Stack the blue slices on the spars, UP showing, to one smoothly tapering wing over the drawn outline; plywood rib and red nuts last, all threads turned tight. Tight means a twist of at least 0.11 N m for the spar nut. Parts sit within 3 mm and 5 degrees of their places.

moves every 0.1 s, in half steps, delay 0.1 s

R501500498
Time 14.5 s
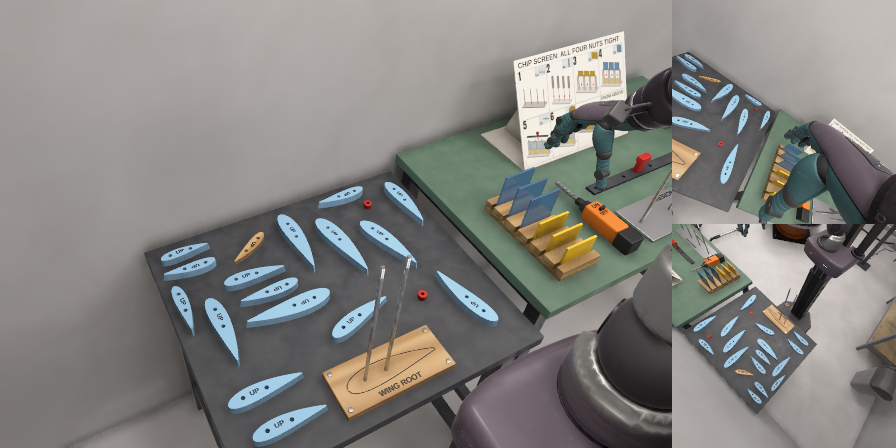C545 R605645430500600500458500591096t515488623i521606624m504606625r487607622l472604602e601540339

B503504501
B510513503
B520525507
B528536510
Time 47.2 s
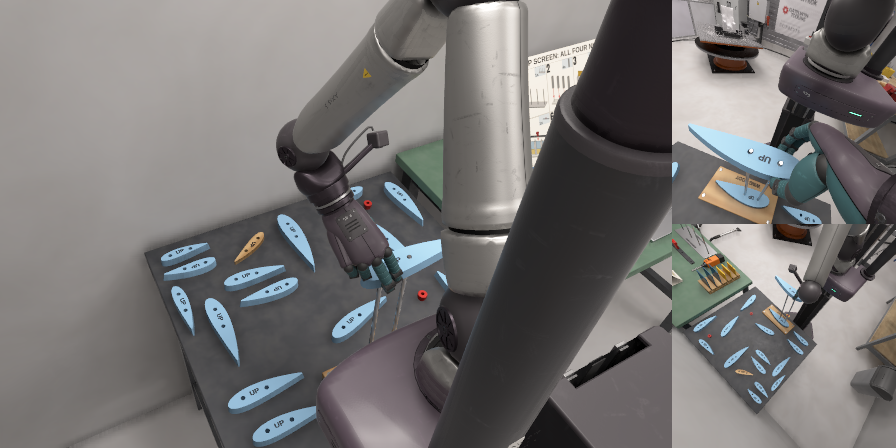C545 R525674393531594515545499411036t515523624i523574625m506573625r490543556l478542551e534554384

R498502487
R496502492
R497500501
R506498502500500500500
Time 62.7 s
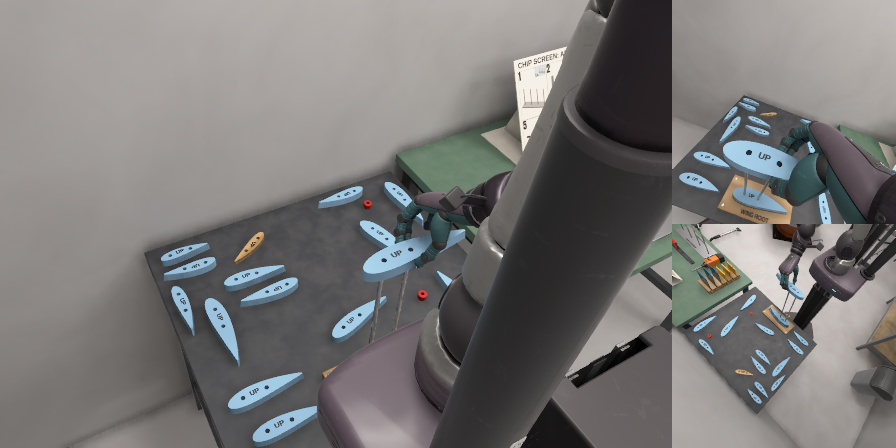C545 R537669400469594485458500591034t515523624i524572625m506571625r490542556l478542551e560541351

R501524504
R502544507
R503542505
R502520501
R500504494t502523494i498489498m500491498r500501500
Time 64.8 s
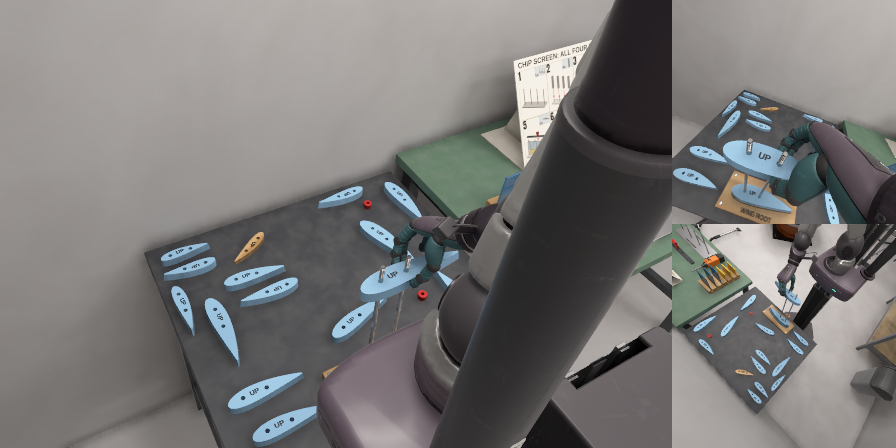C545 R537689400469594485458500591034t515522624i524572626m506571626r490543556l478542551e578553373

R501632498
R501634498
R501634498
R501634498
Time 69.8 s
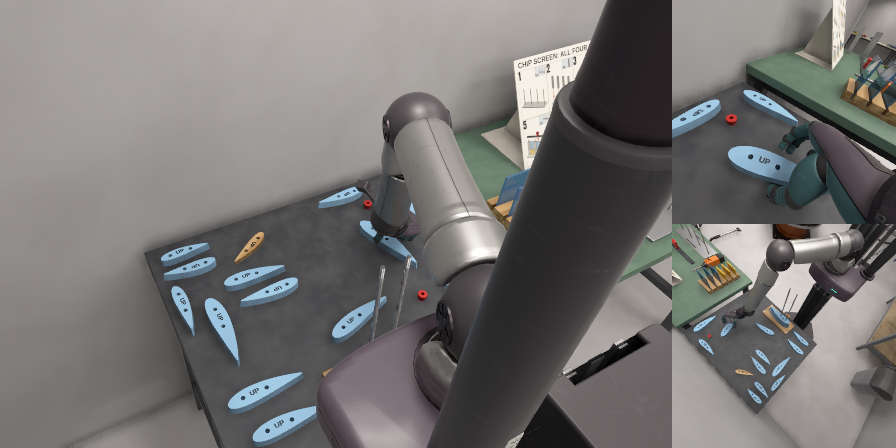C545 R543754491477594525576501565054t515512624i524581626m507581626r490540566l479539559e535626422

R501500498
hold
R503510499t500503500i500499500m500498500
R506528500t501511499i500495499m500495499r500501499l500501499
R506536500500502500500t500504500i500498500m500498500r499500500l500501500
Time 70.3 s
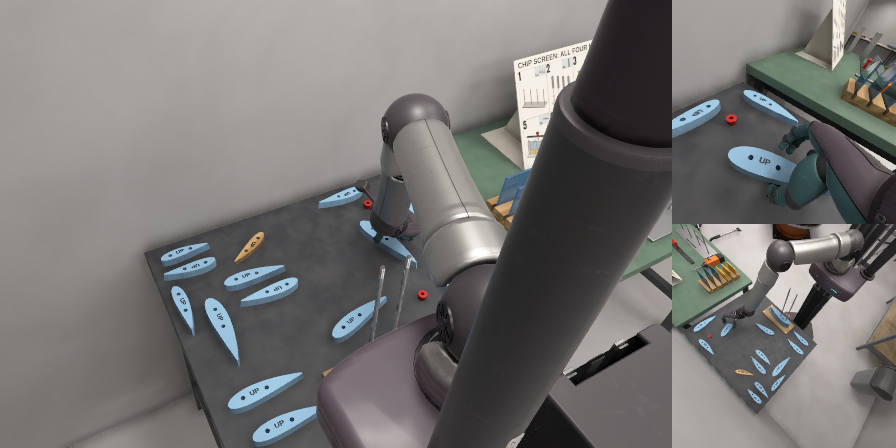C545 R543755491477594525576501565052t515513624i524580626m507580626r490540566l479539559e535627422

R506530500t501512499i500493500m500493499r500500498l500500499
R502516501t499496500i500501500m500501500r500500501l500500501
Rm500501500
hold
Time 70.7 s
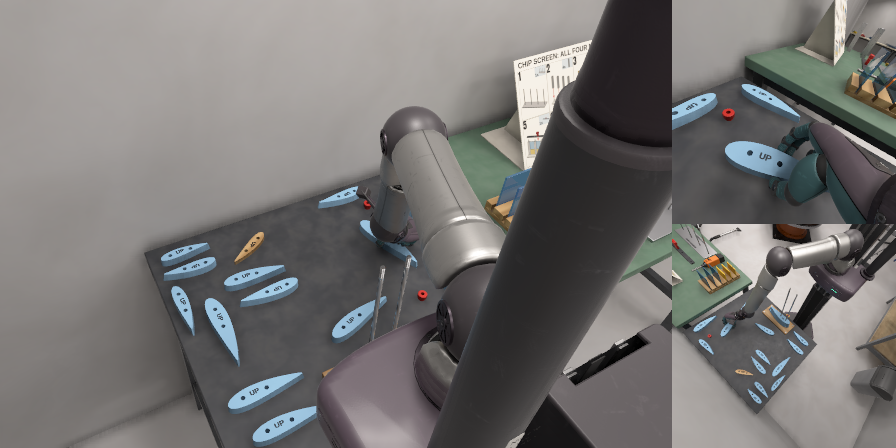C545 R544760491478594526576501565041t515520624i524576625m507576625r490540565l478539559e535632422

hold
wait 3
R501498496
hold
hold
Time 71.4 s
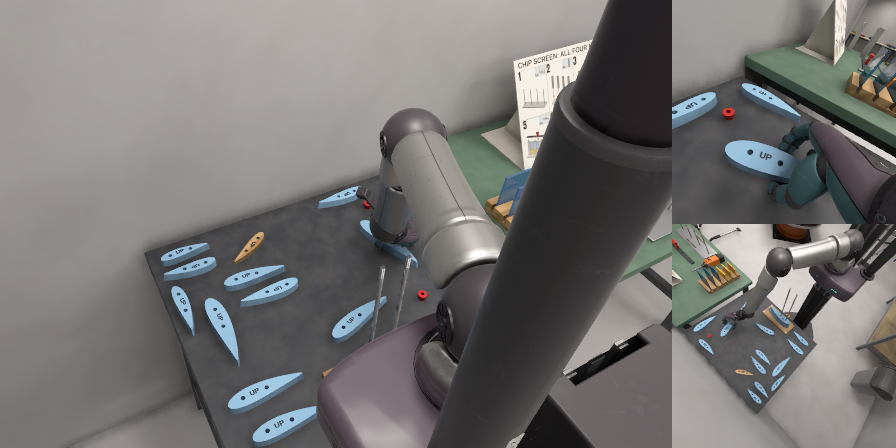C545 R544760491478594526576501565048t515515624i524578625m507578625r490540566l478539560e535632422

hold
Rt500506500i500494500m500494500
Rt500512500i500488500m500488500
Rm500488500
Rt500501500i500501500m499500500
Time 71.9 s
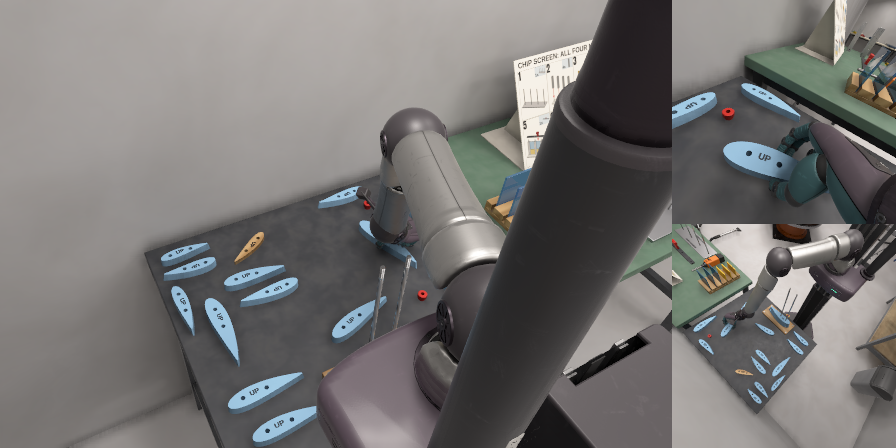C545 R544760491478594526576501565035t515521625i524571626m507571626r490540566l478539560e535632422

R499498496t501509498i499499499m499499498r500500499l501500499
Rt502518496i499495498m499495497r500500497l501500497
R501494498t502521495i499490498m500490497
R501474498m500490497r500500497
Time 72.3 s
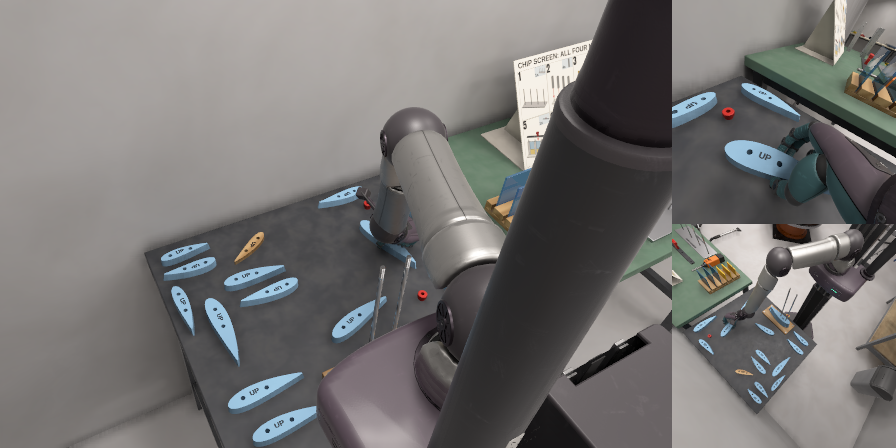C545 R544760491478594526576501565033t515524624i524572625m506572625r490540564l479539557e535632422

R502454494t501520495i499487498m500488497r500500497l500500498
R500440468t501521494l500500498
R498440436500498500500i499488497r500500497l501501498e527418501
R497434402500488500500r500500497l501501498
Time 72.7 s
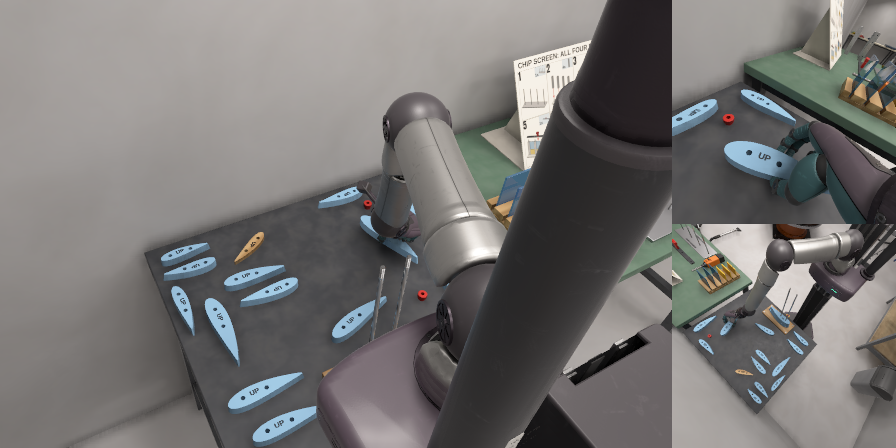C545 R544752487478594526576500565033t515523624i524571625m506570625r490540561l479540555e536622422

R494426380500474500500
R495418372500454500500r500501497l500500498
R495416370499440502500
R498412373501430503500
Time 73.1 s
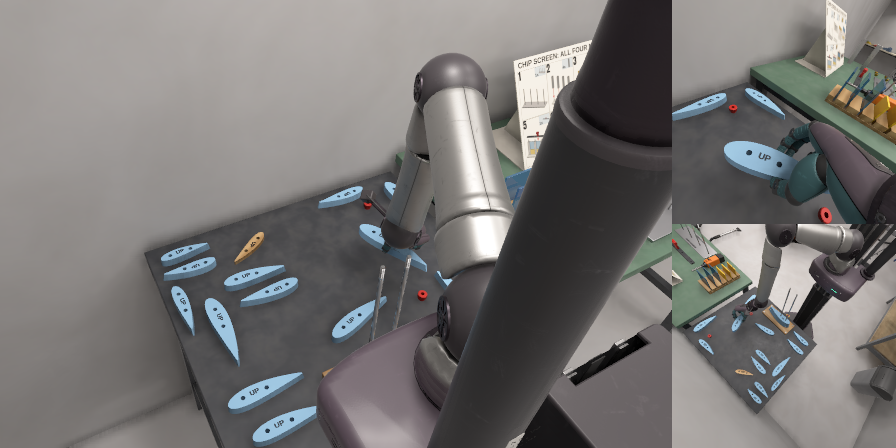C545 R543739466474594521561500579032t515523624i524571625m506570625r491541557l479540552e549605420

R500410375501428503500r499501499l500501499
R504404381501426503500
R507398386499426502500
R512390396499426502500r500501499l500501499
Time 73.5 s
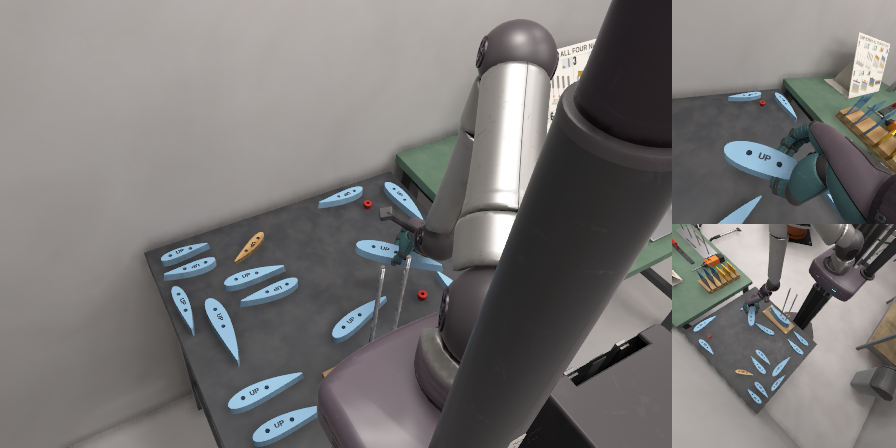C545 R543721444467594507519500598032t515523624i524571625m506570625r490542557l478541552e567589412

R513384405499428502500
R513384422499432502500
R515388437499438502500
R518394453500444500500
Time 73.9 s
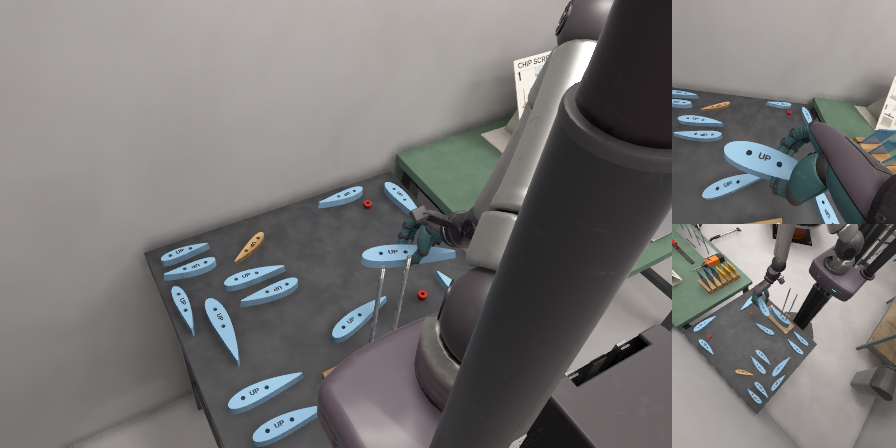C545 R544704432465594495485499599032t515523624i524571625m506570625r490542556l478542551e582571394

R518396464501450498500e511416398
R515384467499460497500e455406407
R508368465499470497500
R493358453
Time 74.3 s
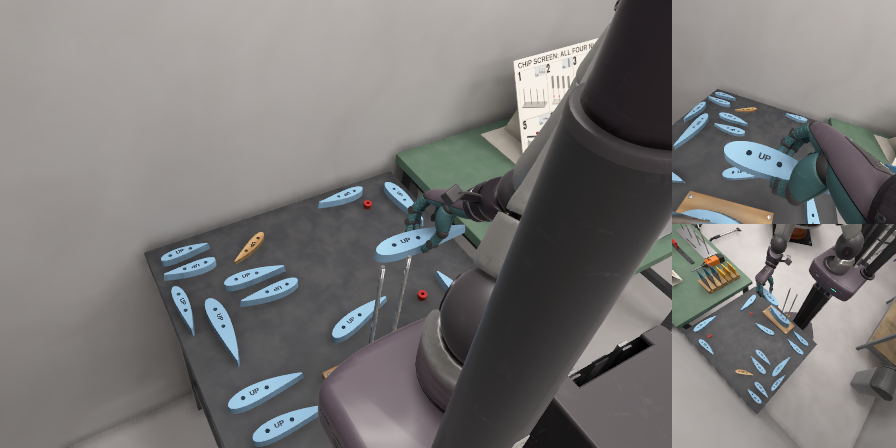C545 R547685426468594487461499592032t515523624i524571625m506570625r490542556l478542551e579555377

R479358442498492499500
R465388429
R457424422
R461466428
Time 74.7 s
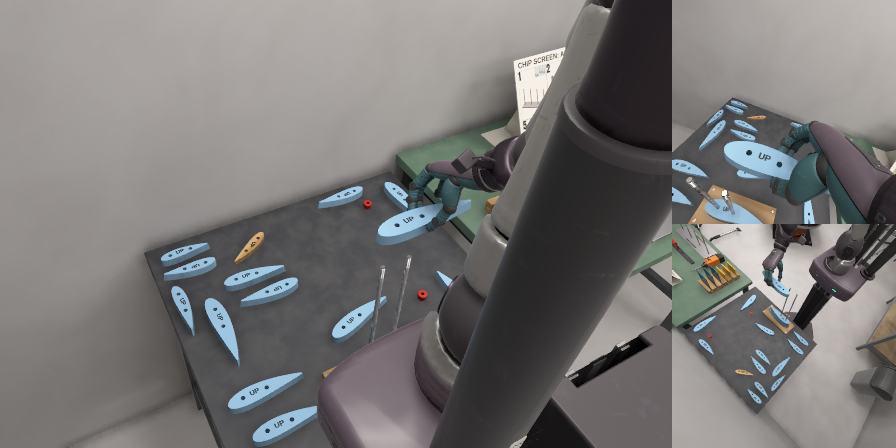C545 R542665415469594486458500591032t515523624i524571625m506570625r490542556l478542551e561542356

R469492443
R482504465
hold
hold
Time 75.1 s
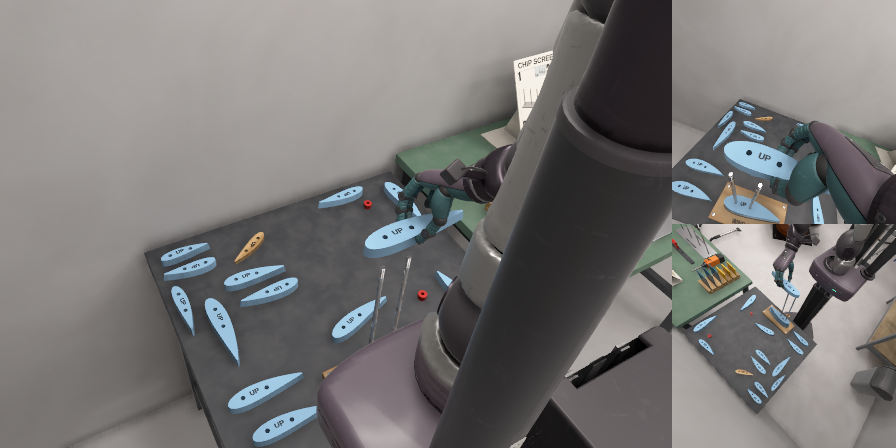C545 R537664407469594485458500591032t515523624i524571625m506570625r490542556l478542551e557540350

hold
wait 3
R502502501
hold
hold
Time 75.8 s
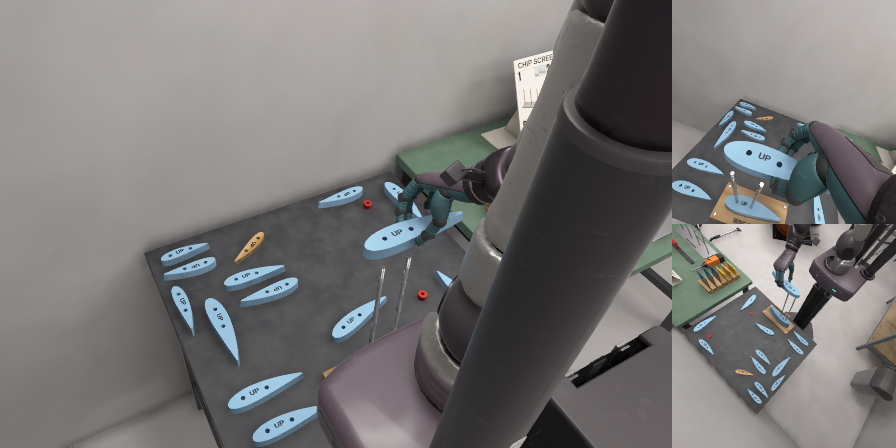C545 R538664407469594485458500591032t515523624i524571625m506570625r490542556l478542551e557540351

hold
R500498500
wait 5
R499502477
R500506456500498500500
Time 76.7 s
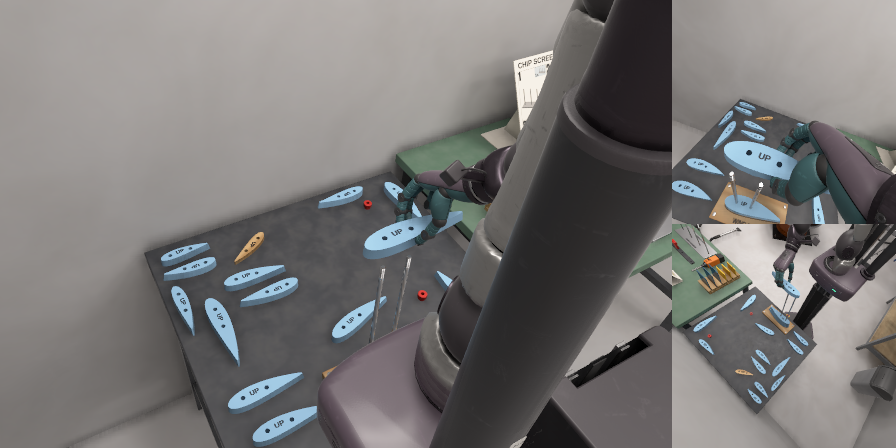C545 R537664406469594485457500590032t515523624i524571625m506570625r490542556l478542551e557540350

R500508451
R501510465
R500510481
R501510492
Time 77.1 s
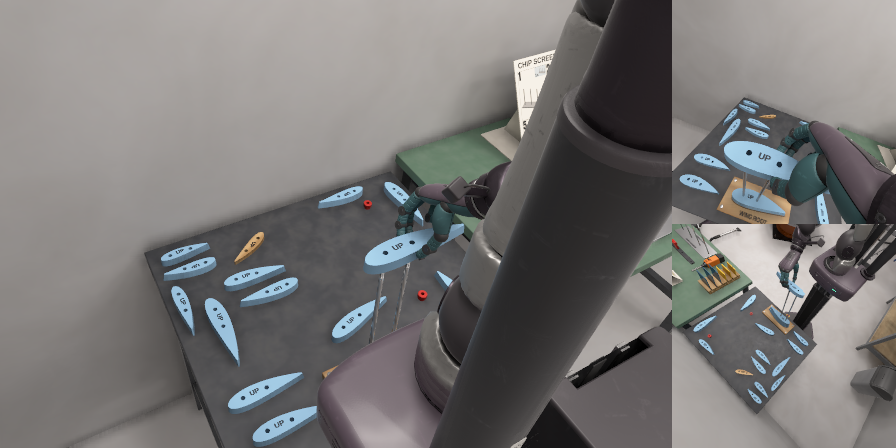C545 R537666400469594485457500590032t515523624i524571625m506570625r490542556l478542551e556539348

R501510496
R501510498
R500512500
R500512500
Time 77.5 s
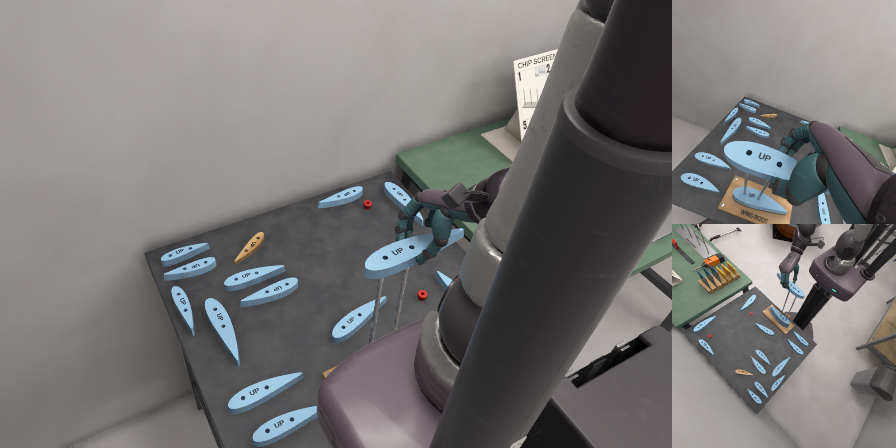C545 R537668400469594485457500590032t515523624i524571625m506570625r490542556l478542551e558540350

hold
hold
hold
hold
R501524503
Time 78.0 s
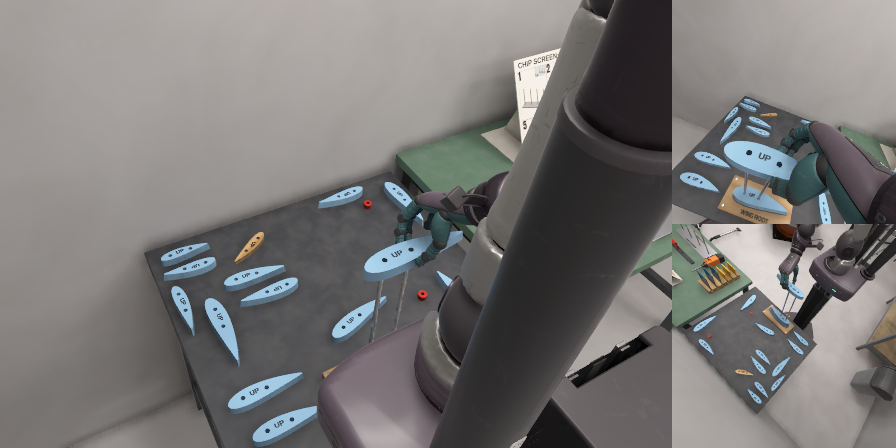C545 R537669400469594485457500590032t515523624i524571625m506570625r490542556l478542551e559540352

R502544507e553524556
R503540505
R502520501
R500502494
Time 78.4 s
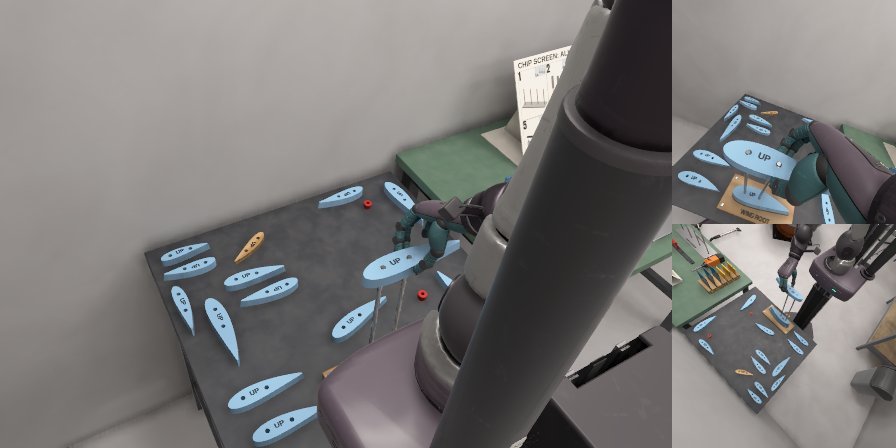C545 R537674400469594485457500590032t515522624i524570625m506570625r490542556l478542551e566543359

R498500489
R496500494
R497500503
R504500501
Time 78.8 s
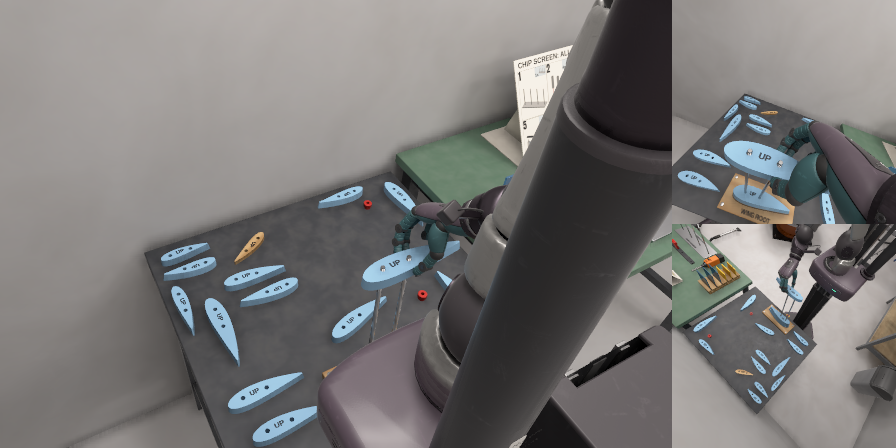C545 R537674400469594485457500590032t514523624i524571625m506570625r490542556l478542551e565543358

R511500498
R508504496
R501508498
R498508499
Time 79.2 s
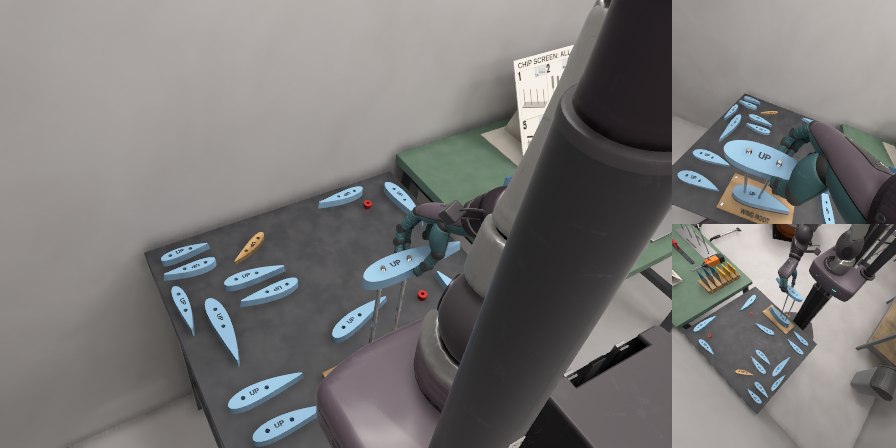C545 R538675400469594485457500590032t515523624i524571625m506570625r490542556l478542551e566544359

hold
hold
hold
R501504498
R500528500
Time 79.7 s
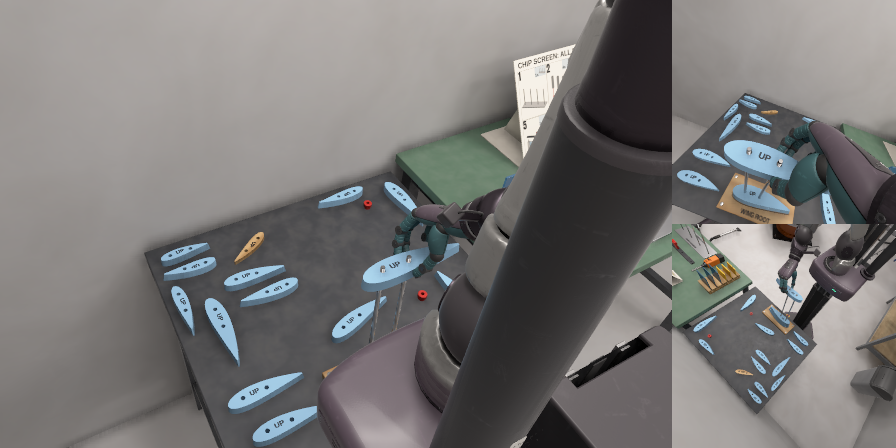C545 R537676400469594485457500590032t515523624i524571625m506570625r490542556l478542551e567544360

R500558500
R500588500
R500608500
R501618498
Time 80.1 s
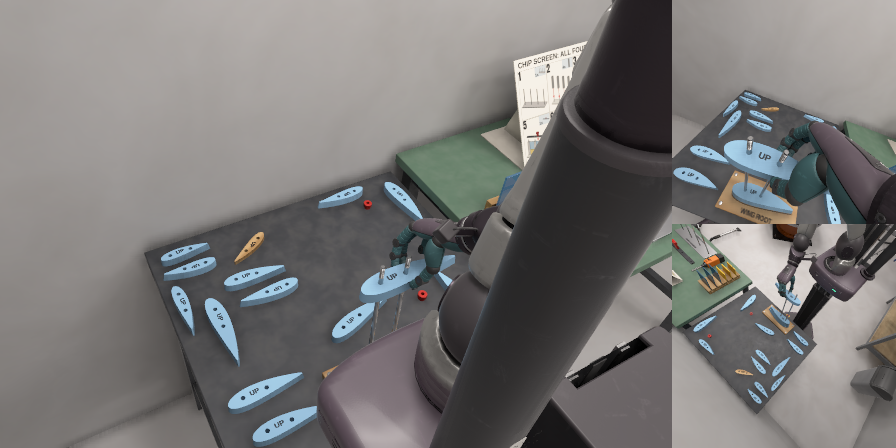C545 R537688400469594485457500590032t515523624i524571625m506570625r490542556l478542551e578554375

R501622498
R501622498
R499624497
R501624498
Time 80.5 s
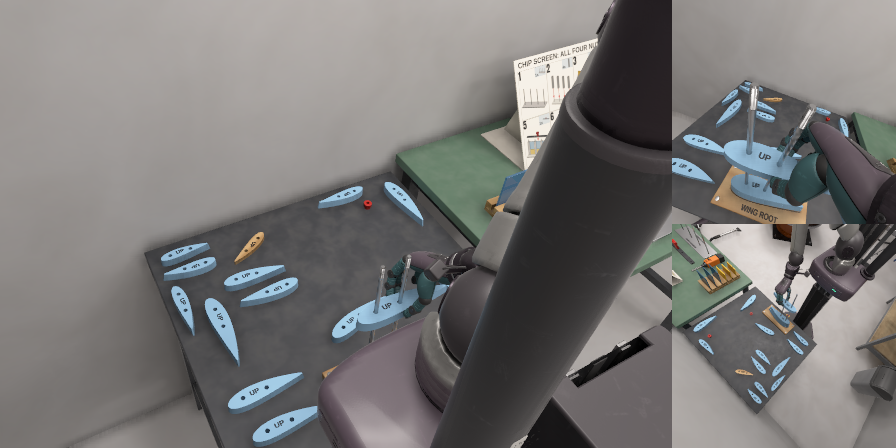C545 R537709400469594485457500590032t515523624i524571625m506570625r490542556l478542551e588577395

R501622498
R501622498
R499618496
R499598496
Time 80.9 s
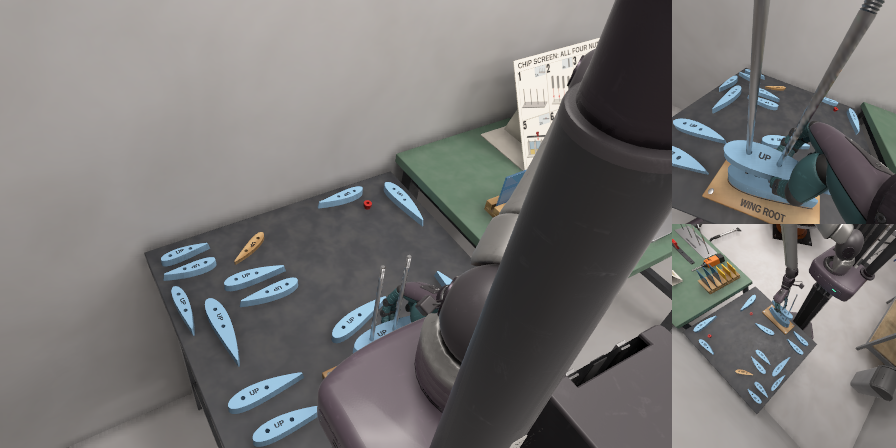C545 R537730400469594485457500590032t515523624i524571625m506570625r490542556l478542551e591601407

R499572497
R501544498
R499526497
R499512497
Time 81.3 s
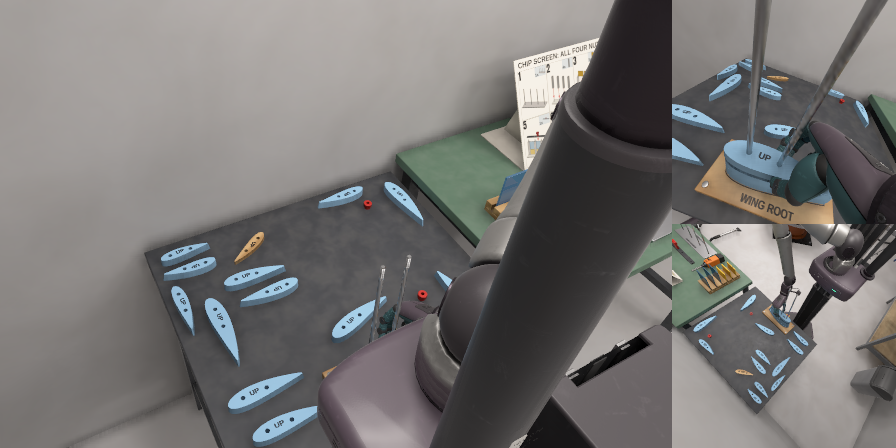C545 R537740400469594485457500590032t515523624i524571625m506570625r490542556l478542551e591612409

hold
hold
R501500498
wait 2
Rt501511498i499495499m500495498
R499498497t501500500i500499500m500499500
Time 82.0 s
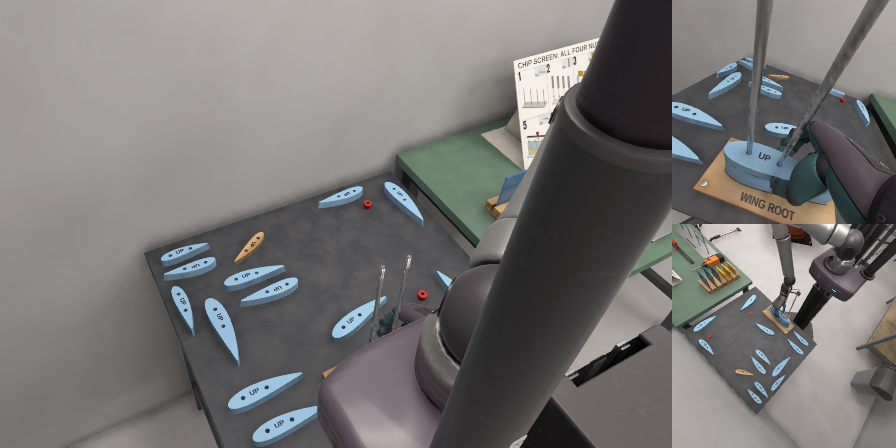C545 R537740400469594485457500590033t515523624i524571625m506570625r490542556l478542551e591613410

Rt500498500i500502500m500502500
Rt500496500i500504500m500504500
Rt500491500i500510500m500510500r500499502l500499501
Rt500491500i500510500m500510500r500497503l501498505
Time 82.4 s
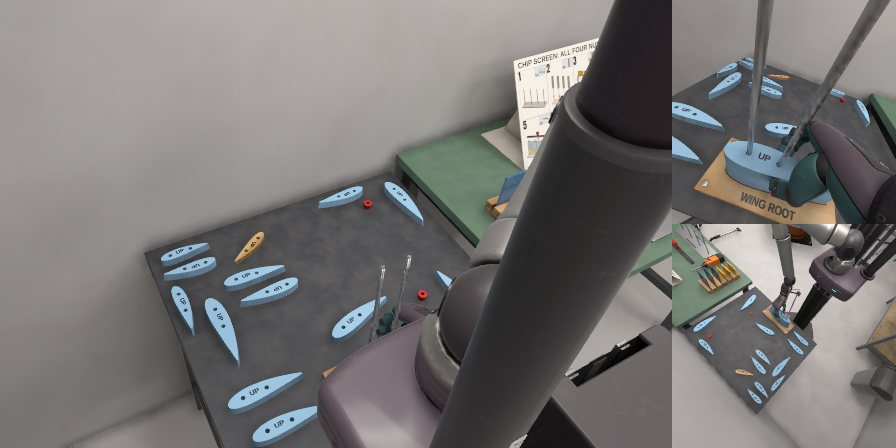C545 R537740400469594485457500590043t515518624i524576625m506575625r490542556l478542551e591613410

Rt500494500i500505500m500506500r500498506l500499503
Rr500499504l501498506
Rr500500503
Rr500500502
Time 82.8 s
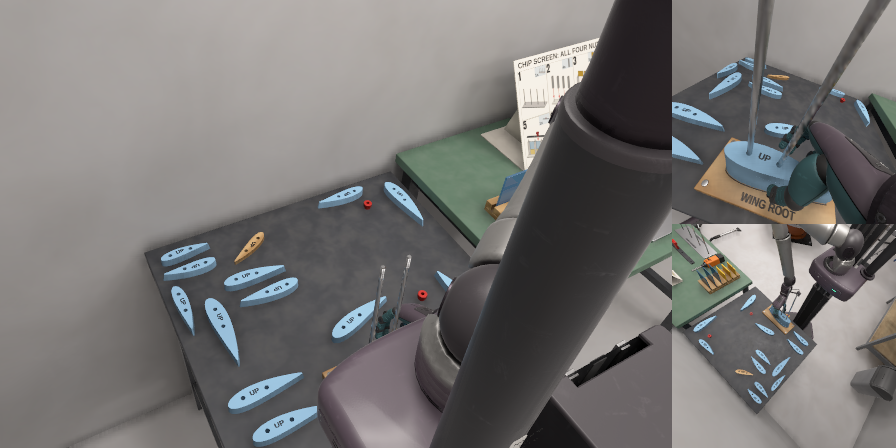C545 R537740400469594485457500590054t515512624i524581625m506582625r490540562l479539557e591612410

R513488504500504500500t500501500r500500502l500500502
R535468516500512500500r500500502
R564452530500528500500r500500502
R587446542500550500500r500500502
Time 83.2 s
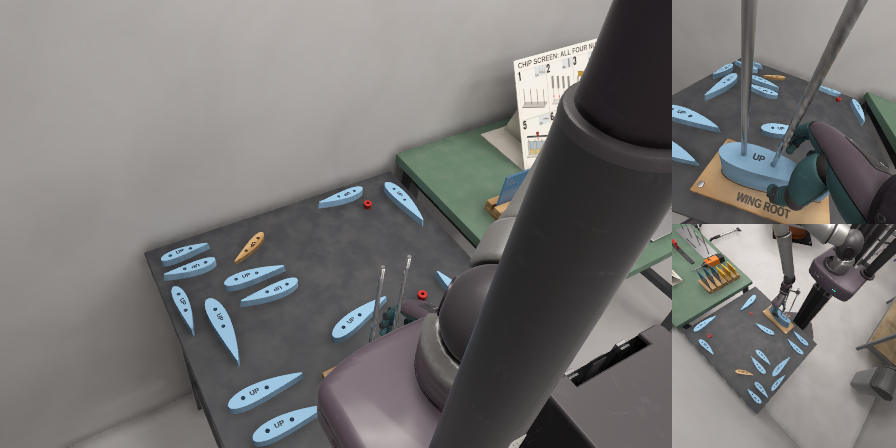C545 R542736402468594487462500593054t515513624i524581625m506582625r490540564l478539559e594607407

R602458553500566500500
R610476562500574500500
R610496569500576500500
R609514571500578500500
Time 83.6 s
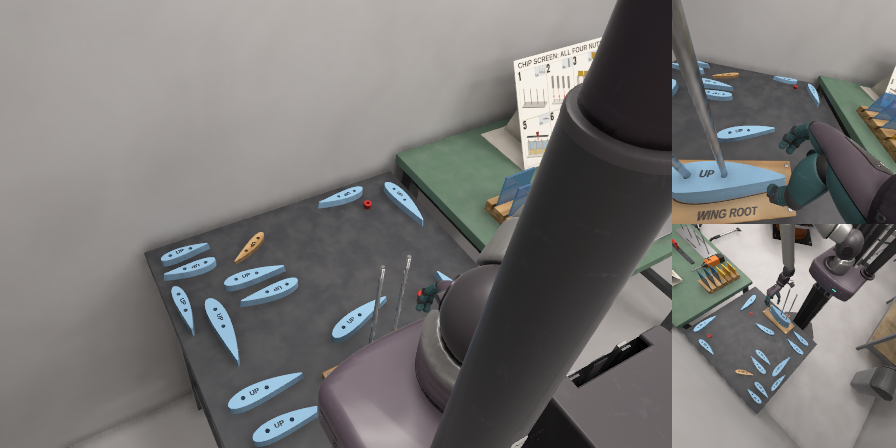C545 R559731413465594500501501600054t515513624i524581625m506582625r490540565l479539559e600600400

R605530571500578500500
R602544568500578500500
R597558564501578498500
R592570560501578498500
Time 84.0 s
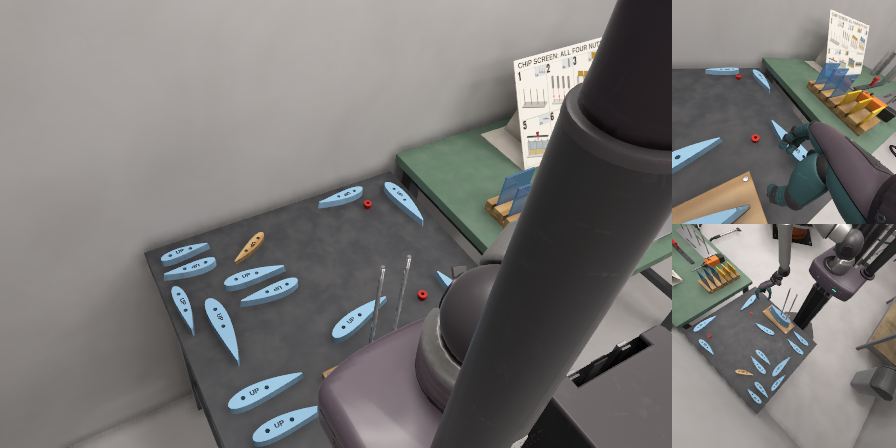C545 R577738425468594515545501589054t515513624i524581625m506581625r490540565l479539559e603605399

R583574553501572498500e497574520
R574572544501562498500
R560564535499548497500
R545552528499530497500
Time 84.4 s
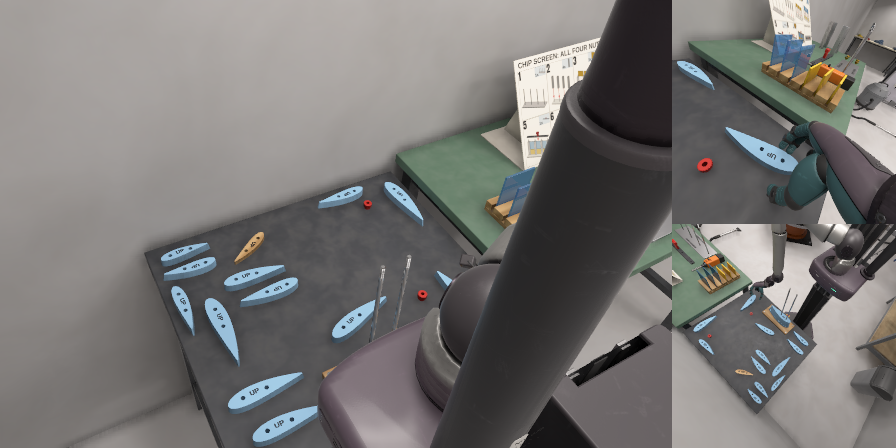C545 R592751435477594526577501564054t515513624i524581625m506581625r490540565l479539559e603617402

R530536518
R516518510501506498500
hold
hold
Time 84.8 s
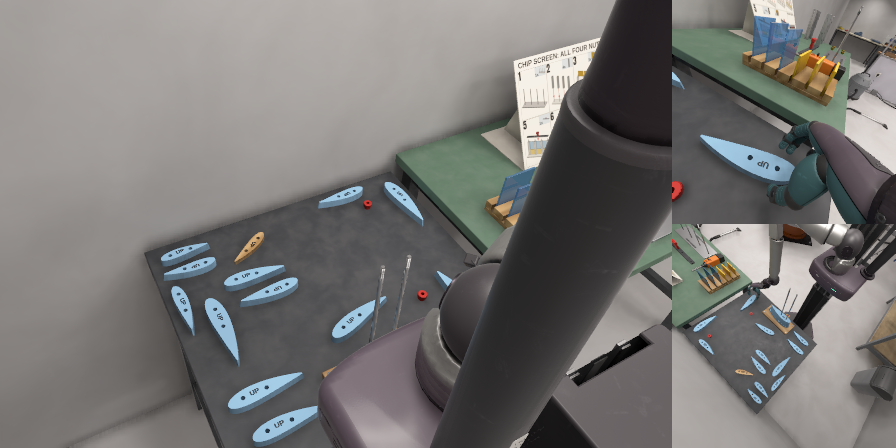C545 R595754437479594527579500561054t515513624i524581625m506581625r490540565l479539559e602621403

R499500497500500500500
hold
R501502498
R501518498t501507500i500497500m500497499
R503534499t500503500m500497500
R501536498t500508499i500496500m500496499
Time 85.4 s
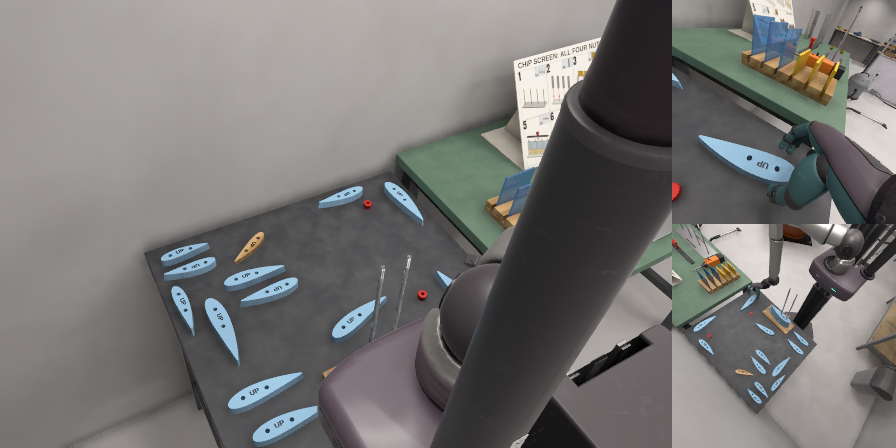C545 R595756437479594527579500561049t515516624i524580625m506580625r490540565l479539559e602623403

R502524501t500499500i500500501m500500501
Ri500500501m500499500
Ri500501500m500500501
R499500497
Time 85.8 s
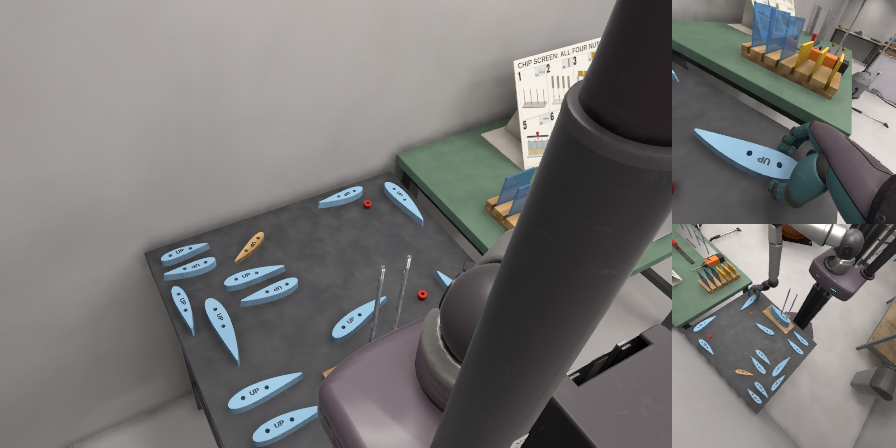C545 R595760437479594527579500561047t515516624i524578626m506578625r490540565l479539559e602627403

Ri500500499
hold
hold
Rm500500499
hold
R497498497
R497498497
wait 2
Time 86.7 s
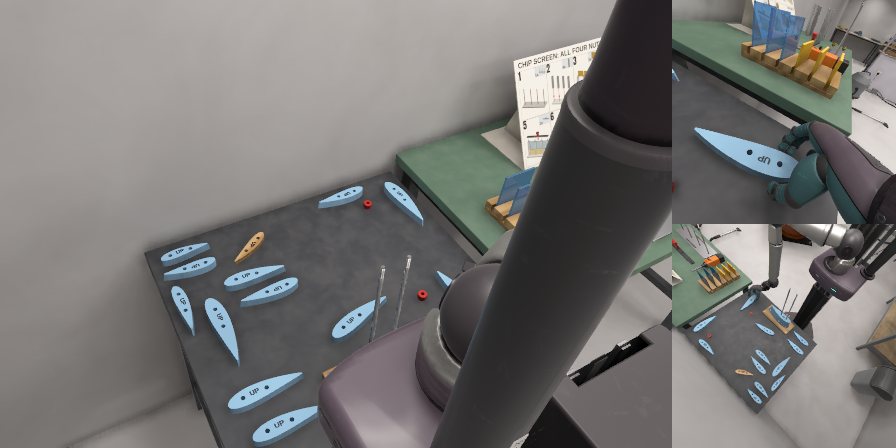C545 R595760437479594527579500561047t515516624i524578625m506578625r490540565l479539559e602627403

hold
Rt500512500i500488500m500489500
hold
Rt500511500i500488500m500489500
Rt500503499i499501500m500501500
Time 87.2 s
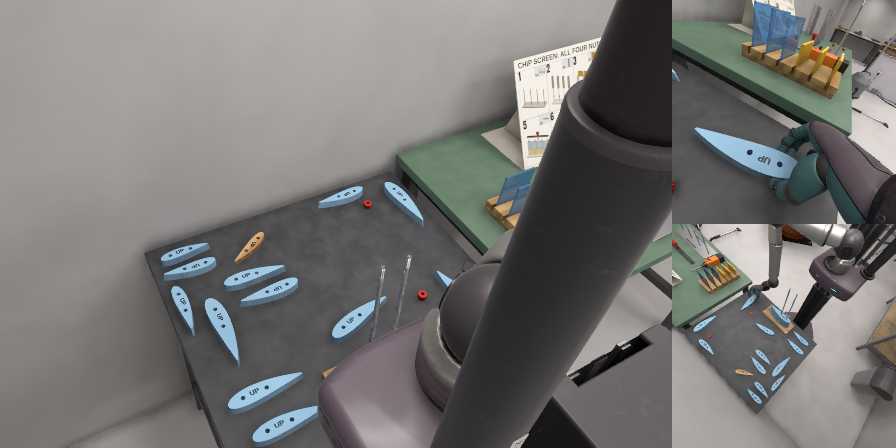C545 R595760437479594527579500561035t515521625i524571626m506571625r490540565l479539559e602627403

Rt501513497i499498499m500498498r500501498l500500498
Rt502522494i498494498m500495497r500500497l501500497
R499486497i499490497m500491496
R499464497t502522494i499486497m499488496r500500497l501501498
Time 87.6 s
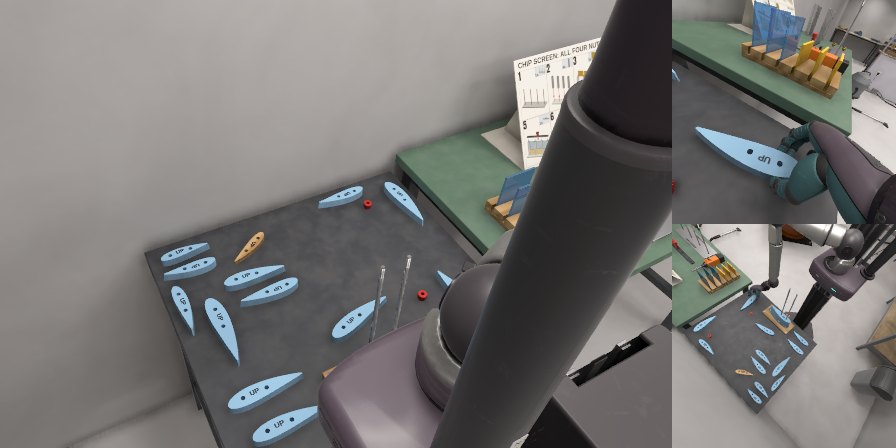C545 R595760437479594527579501561033t515524624i523573626m506572625r490540563l479539557e602626403

R494438494r500500497l501501498
R482420485l500500498
R467402474500504500500m500489497r500500497l500500498
R451382463500514500500e478392497
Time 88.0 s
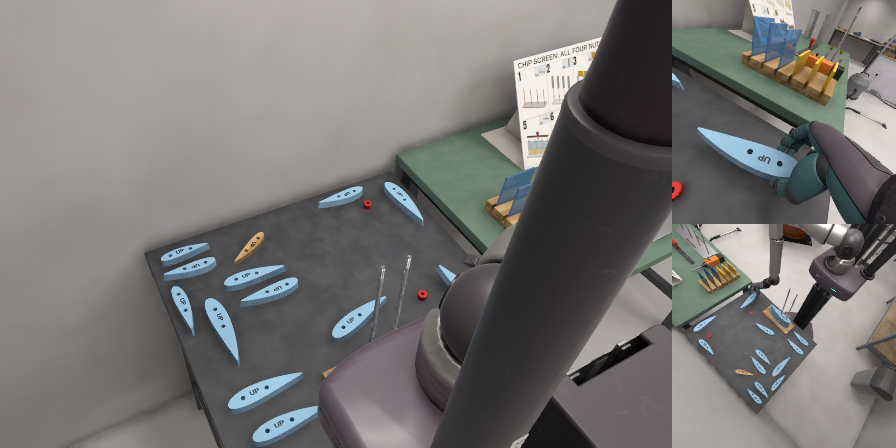C545 R594750436479594527579500561032t515524624i524571625m506571624r490540560l479540555e601615403

R444368454500530500500r500501497l500501498e465384497
R441364451500548500500
R441366449500560500500
R440370446500568500500t501522494r499501499l500501499
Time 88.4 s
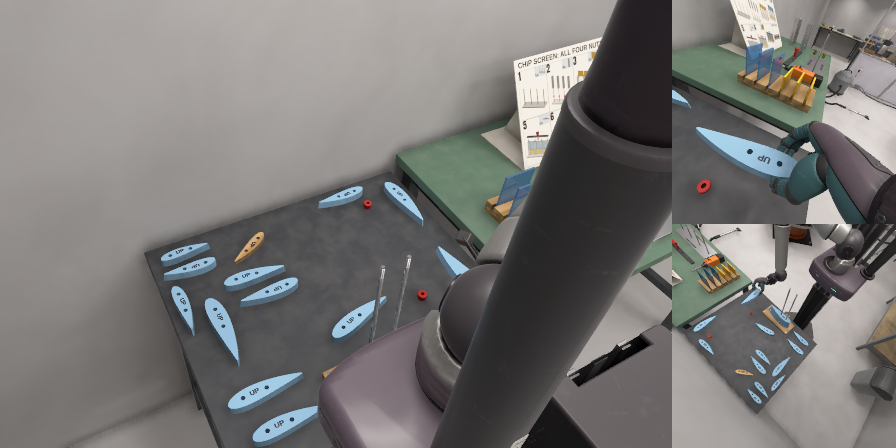C545 R585729429484594531589500545032t515524624i524571625m506570625r490541557l479541552e594595403

R441372444500570500500
R439372442500572500500e427390473
R439372442498572499500r500501499l500500499e432390458
R438374439497574501500e438394447
